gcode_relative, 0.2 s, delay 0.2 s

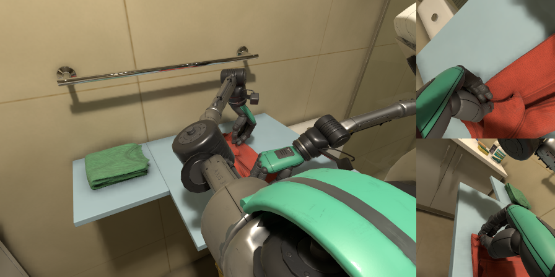R 334 20 27, 6 24 -97, 34 91 25, 0, tips 15 49 120, 22 56 125, 4 57 125, -13 51 122, -28 53 109. L 566 -46 31, 0 41 -91, 1 91 41, 3, tips 15 -38 124, 21 -56 126, 4 -56 125, -13 -57 122, -28 -59 110. Base. Camera 7 336 467, 76 -37 -54, -44 -90 0

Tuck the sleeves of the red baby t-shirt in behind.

T1 G91 G1 X0.4 Y0.3 Z0.6 A-2.0 B0.3 C0.0 S0.0
T1 M100 (thumb) -3.2 -33.9 15.1
T1 M100 (index) 1.7 19.2 7.1
T1 M100 (middle) -0.2 10.1 4.1
T1 M100 (ring) 0.0 5.3 0.0
T1 M100 (little) 0.0 5.1 0.0
T2 G91 G1 X-0.3 Y-6.5 Z0.3 A0.0 B0.0 C0.0 S3.7
